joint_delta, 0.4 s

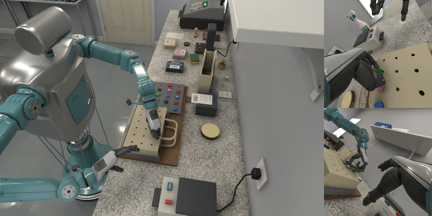R joints 11 95 -26 112 -141 -29 -139, 490 -317 154, 58 51 -63, 45 45 77, 96, tips 15 -12 123, 21 106 124, 4 106 125. L joints 90 -5 -77 61 71 -62 10, 557 -144 98, 0 0 -100, -57 82 0, 6, tips 18 -32 107, 18 -61 108, 7 -44 66. Torso joints 296. Base. Camera 688 -697 859, -12 69 -72, 99 17 0

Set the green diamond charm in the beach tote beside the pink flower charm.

R501501500500501499500500 L504497492497503508502494t500498499i501503499m500500500 B500500500
